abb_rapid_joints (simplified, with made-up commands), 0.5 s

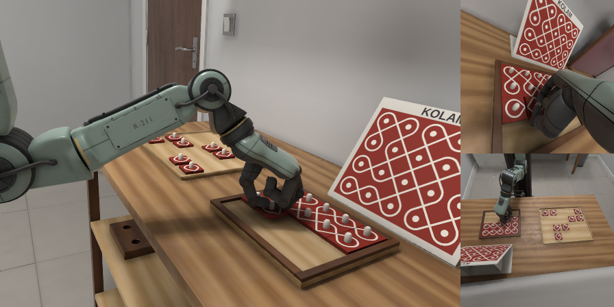R joints 23 0 115 -16 -79 24, 519 -229 22, 4 -3 -100, 65 -76 5, 0, tips 23 43 128, 25 69 130, 8 54 76, -13 51 67. Torso joints 583. Base. Camera 13 -619 340, 66 68 -31, 73 -68 7
MoveAbsJ [22.9,0.3,115.4,-16.4,-79.3,24.1], v10, fine, tool0;
g_MoveTo 0.0;
Set_thumb [22.6,42.9,127.6];
Set_index [24.8,69.0,130.3];
Set_middle [7.9,54.2,76.1];
Set_ring [-13.4,51.3,66.9];
Set_torso [583.4];
Set_base [0.0,0.0,0.0];

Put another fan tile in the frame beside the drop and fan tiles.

MoveAbsJ [22.4,0.4,114.3,-16.8,-78.4,24.8], v20, fine, tool0;
Set_thumb [23.3,47.3,125.9];
Set_index [25.3,64.8,128.2];
Set_middle [8.0,53.4,76.6];
Set_ring [-13.3,51.4,66.8];
